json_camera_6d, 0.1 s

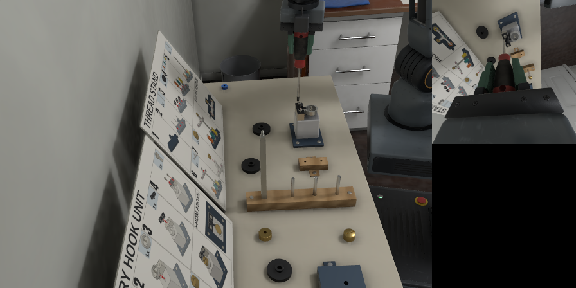R 202 -233 1119, 6 78 62, 98 7 -19, 32. Base. Camera 807, -8 -77 -63
{"arm": {"position": [0.202, -0.233, 1.119], "rotation": [0.191, -0.621, 0.760, 0.980, 0.072, -0.188], "gripper": 0.032}, "base": [0.000, 0.000, 0.000]}

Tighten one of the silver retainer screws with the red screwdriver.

{"arm": {"position": [0.202, -0.233, 1.119], "rotation": [-0.258, -0.588, 0.766, 0.964, -0.205, 0.167], "gripper": 0.022}, "base": [0.000, 0.000, 0.000]}
